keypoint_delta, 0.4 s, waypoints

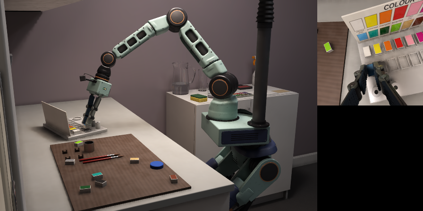R -312 417 1442, -32 91 -27, -64 0 77, 18. Base. Camera 482, 0 24 97, 100 1 0

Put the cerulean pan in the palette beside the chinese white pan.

R500517499494500509506500495
